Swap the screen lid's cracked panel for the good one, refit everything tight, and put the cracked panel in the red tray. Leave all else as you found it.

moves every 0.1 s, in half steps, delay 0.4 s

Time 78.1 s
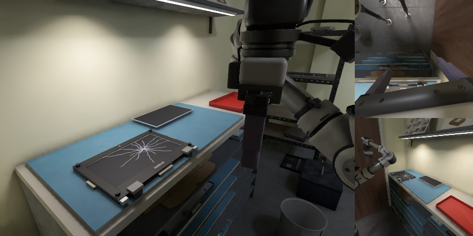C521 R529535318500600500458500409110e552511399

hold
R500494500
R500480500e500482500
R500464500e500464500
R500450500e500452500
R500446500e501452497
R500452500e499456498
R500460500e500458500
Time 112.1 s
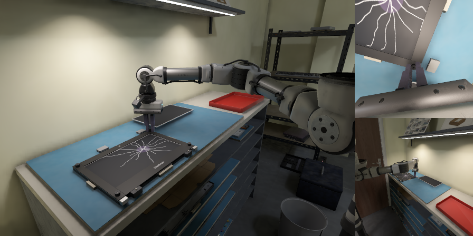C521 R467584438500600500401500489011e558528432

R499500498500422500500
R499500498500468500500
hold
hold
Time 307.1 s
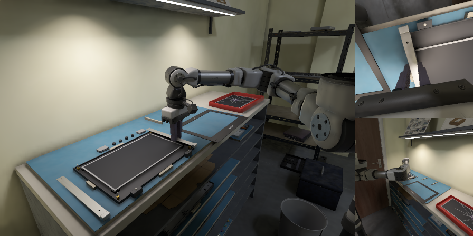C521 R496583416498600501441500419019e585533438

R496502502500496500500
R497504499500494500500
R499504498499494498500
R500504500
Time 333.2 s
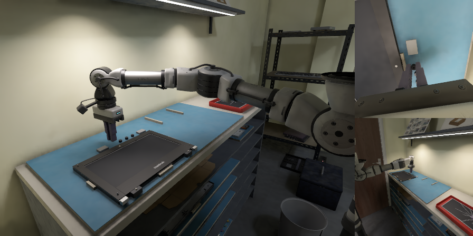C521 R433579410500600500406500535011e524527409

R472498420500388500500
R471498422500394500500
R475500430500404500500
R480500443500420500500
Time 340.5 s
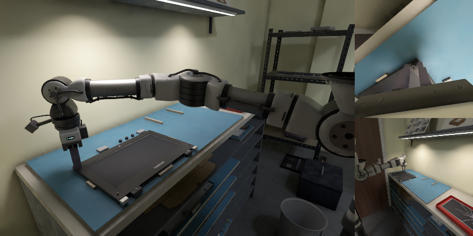C521 R421583375499600500430500571021e511530391

R500500500500374500500
R500500500500374500500
R500502500500372500500
R500502500500372500500
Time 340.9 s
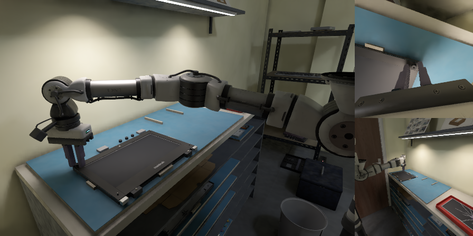C521 R421583375499600500401499490021e511530392

R500500500502380499500
R500498500502422499500
R499500498500468500500
R500500500
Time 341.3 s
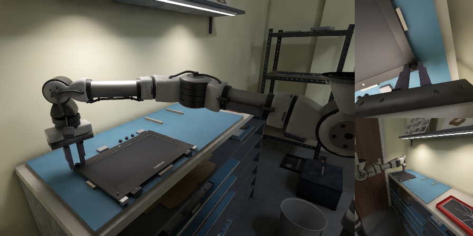C521 R421583375499600499445499416021e511531392

hold
hold
hold
R500500500500500500487
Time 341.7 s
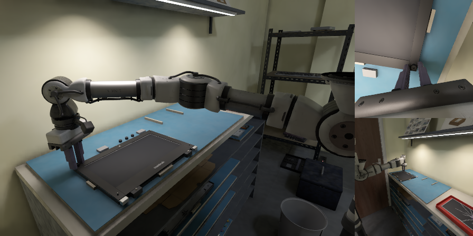C521 R421583375499600500477499403021e511531392

hold
hold
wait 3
R500500500500508500500
R500500500500550500495
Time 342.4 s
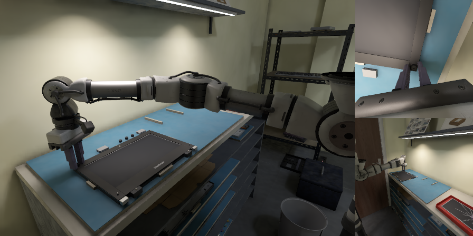C521 R421583375499600500477499403012e511531392

R500500500500596500500
R500500500500622500500
R500500500500626500500
R500500500500628500500
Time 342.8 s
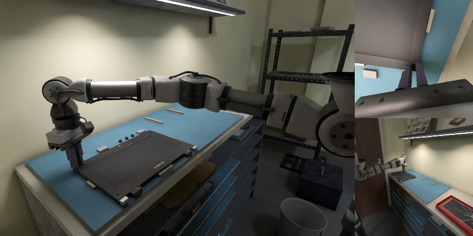C521 R421583375499600500465499406011e511531392

R500500500500628500500
R500500500500630500500
R500500500500630500500
R500500500500628500500
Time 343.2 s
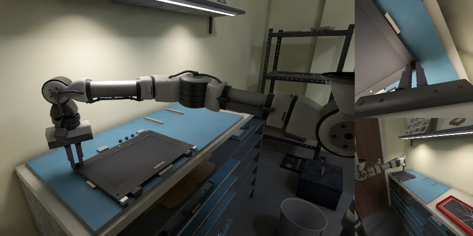C521 R421583375499600500406499466011e511531391

R500500500500628500500
R500500500500628500500
R500500500500628500500
R500500500500628500500
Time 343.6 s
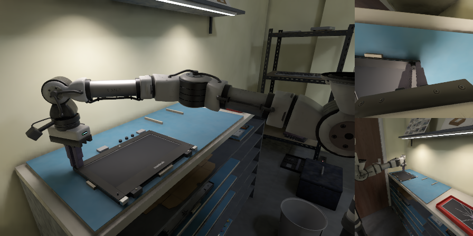C521 R421583375500600500415500553011e510530391

R500500500500628500500
R500500500500628500500
R500500500500630500500
R500500500500630500500
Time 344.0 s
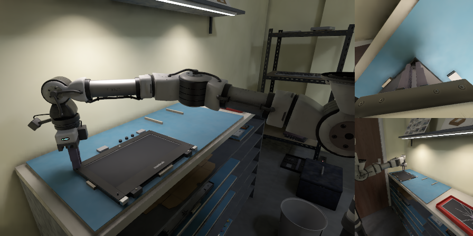C521 R421583375500600500499500600011e510529391

R500500500500628500500
R500500500500628500500
R500500500500628500500
R500500500500628500500
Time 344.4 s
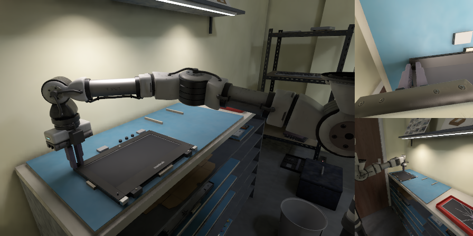C521 R421583375500600500578501563011e511528391

R500500500500628500500
R500500500500630500500
R500500500500622500500
R500500500500578500500
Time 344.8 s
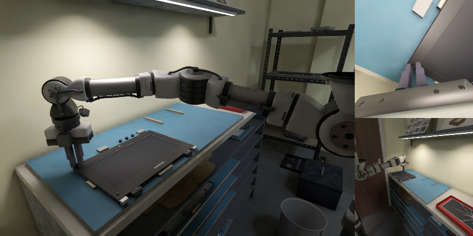C521 R421583375499600499598500479011e511527391

R500500500500532500500
hold
hold
R500500500500498500510
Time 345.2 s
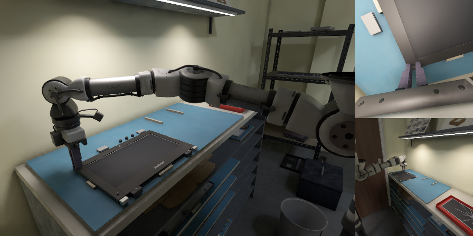C521 R421583375499600500563500422011e511526391

R500500500500496500500
R500500500500494500500
R500500500500486500500
R500500500500446500500
R500500500500404500500
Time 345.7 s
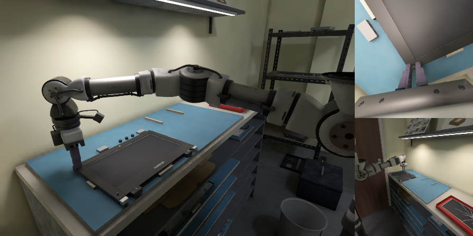C521 R421583375499600500563500422011e511526391

R500500500500378500500
R500500500500374500500
R500500500500372500500
R500500500500372500500
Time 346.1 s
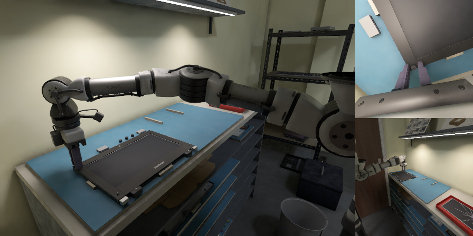C521 R421583375499600499580500440021e511526391

R500500500500372500500
R500500500500372500500
R500500500501372502500
R500500500501372502500
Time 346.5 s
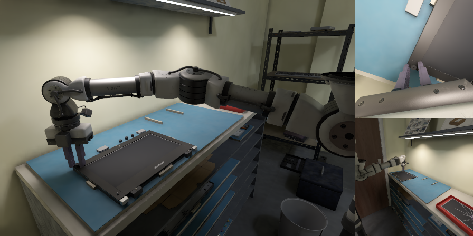C521 R421583375500600499594500534021e511528391

R500500500500374500500
R500500500500374500500
R500500500500372500500
R500500500500372500500
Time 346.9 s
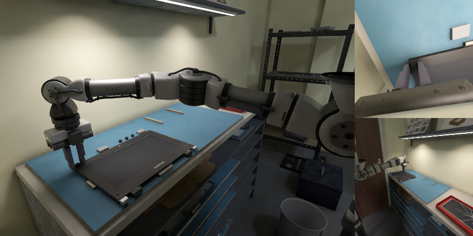C521 R421583375499600500543500590021e511528391

R499500498500372500500
R499500498500372500500
R500500500500372500500
R501500502500374500500
